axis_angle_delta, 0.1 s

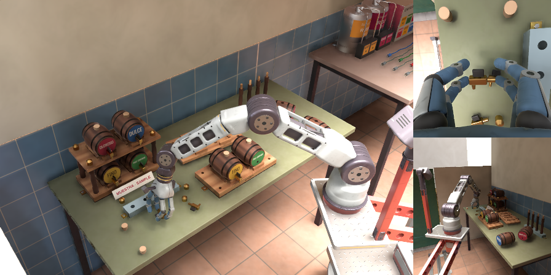R 1038 23 64, 20 24 -95, 56 -82 -9, 41, tips 18 -29 147, 18 29 146, -18 32 147, -18 -32 147. Base. Camera 925 1134 1329, -5 -78 -63, -100 6 0

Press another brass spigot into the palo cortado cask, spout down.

position: -0.4 -3.0 1.1; rotation: 0.67 -0.68 0.29 10.3; gripper: 4.1; thumb: 0.0 0.0 0.0; index: 0.0 0.0 0.0; middle: 0.0 -1.3 -0.3; ring: 0.0 1.3 -0.3
base: 0.0 0.0 0.0
